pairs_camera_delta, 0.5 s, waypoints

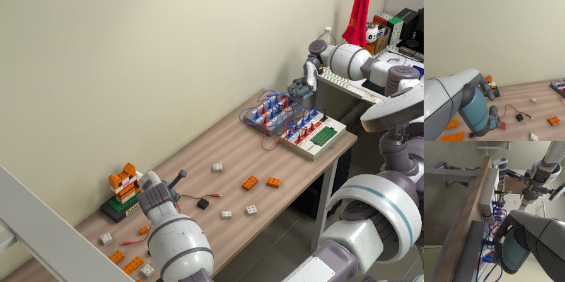R 334 -189 2381, -83 55 12, 28 59 -76, 0, tips 19 52 131, 28 66 135, 9 55 80. L -132 156 1717, 40 30 87, 74 46 -49, 6, tips 24 -40 133, 26 -77 135, 9 -55 93. Camera 1560, -1 -73 -68

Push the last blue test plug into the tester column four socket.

R: position x=+0 y=-2 z=-2 rotation rx=-0.4 ry=+0.0 rz=+0.0 thumb thumb_x=+6 thumb_y=+1 thumb_z=-1 index index_x=+1 index_y=-4 index_z=-4 middle middle_x=+0 middle_y=+0 middle_z=+5 | L: position x=-1 y=-2 z=+3 rotation rx=-0.2 ry=+0.0 rz=+0.0 grip=+1 thumb thumb_x=+0 thumb_y=+1 thumb_z=+0 index index_x=+0 index_y=+0 index_z=+0 middle middle_x=+0 middle_y=+0 middle_z=+0
